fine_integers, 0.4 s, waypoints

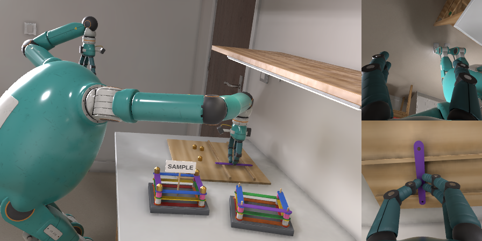R 578 -337 35, 0 0 -100, 47 88 0, 1, tips 0 -9 145, 12 9 146, -12 9 146. L 264 390 236, 0 -1 -100, 0 -100 1, 126, tips 0 75 145, 12 -74 147, -12 -74 147. Base. Camera -450 -1351 537, 58 78 -25, 82 -57 11
57830,-33670,3541,-7641,-30446,7,57,0,-890,14520,1151,876,14624,-1152,879,14620,26432,38989,23568,31314,-22,-48,12610,0,7514,14545,1151,-7403,14656,-1152,-7403,14656,0,0,0

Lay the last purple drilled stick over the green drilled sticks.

56586,-36095,7161,-7672,-30529,34,9,0,557,13744,1151,-263,14125,-1152,-259,14121,26455,38964,23580,31413,-4,-6,12610,0,7514,14544,1152,-7403,14656,-1152,-7403,14656,-31,-37,-1
